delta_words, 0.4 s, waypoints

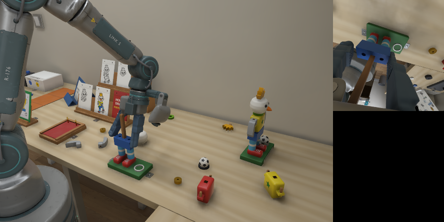R -127 468 745, -18 94 -28, 84 0 -54, 78. Camera 1329, -1 43 90, 100 3 0

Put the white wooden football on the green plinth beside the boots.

R right 30 up 40 away 10 tipaway 4 ccw 4 tipright 2
